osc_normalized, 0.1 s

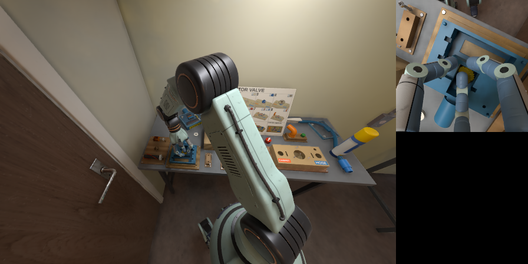R 399 75 61, -39 -10 -92, 53 79 -31, 16, tips 0 -16 147, 14 8 147, -14 8 147. Base. Camera 40 176 690, 56 -28 -78, -45 -89 0

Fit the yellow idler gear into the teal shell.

[0.002, -0.002, -0.007, 0.000, 0.000, 0.000, 0.77, 0.000, 0.000, 0.000, 0.000, 0.000, 0.000, 0.000, 0.000, 0.000, 0.000, 0.000, 0.000]
